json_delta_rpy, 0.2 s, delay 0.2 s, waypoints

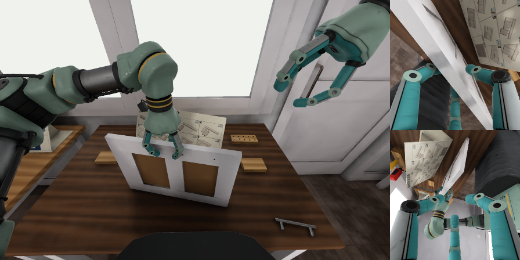R 399 -199 479, 0 57 -82, -98 17 12, 46, tips 0 -31 147, 27 15 147, -27 15 147. L 426 76 279, 0 0 -100, 98 -21 0, 46, tips 0 31 146, 27 -15 147, -27 -15 147. Base. Head -1 38. Camera 113 -2 601, 78 -1 -62, -1 -100 0

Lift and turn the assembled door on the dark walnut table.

{"right": {"position": {"x": 0.3, "y": 0.0, "z": 0.0}, "grip": 0.33, "thumb": {"thumb_x": 0.0, "thumb_y": -0.8, "thumb_z": -0.6}, "index": {"index_x": 0.2, "index_y": 0.0, "index_z": 0.0}, "middle": {"middle_x": -0.1, "middle_y": 0.0, "middle_z": 0.0}}, "left": {"position": {"x": 0.0, "y": 0.7, "z": -2.2}, "grip": 0.23, "thumb": {"thumb_x": 0.0, "thumb_y": -7.2, "thumb_z": 0.5}, "index": {"index_x": -6.5, "index_y": 3.9, "index_z": 0.0}, "middle": {"middle_x": 6.9, "middle_y": 3.8, "middle_z": 0.0}}, "base": {"forward": 0.0, "left": 0.2, "turn_left": 0.0}}
